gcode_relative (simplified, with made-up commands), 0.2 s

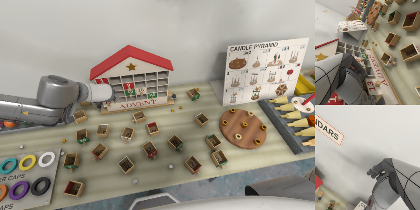R 579 -325 581, 0 0 -100, 100 0 0, 104, tips 9 -10 133, 25 112 135, 7 113 135, -11 113 131. L 564 118 151, 49 5 -87, -10 99 1, 25, tips 14 -21 134, 17 -76 136, 7 -48 68, -11 -46 61. Base. Camera 129 -14 659, 59 -11 -80, -18 -98 0

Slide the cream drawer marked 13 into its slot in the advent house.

T2 G91 G1 X4.2 Y2.3 Z-2.1 A0.0 B-2.7 C-2.7 S9.5
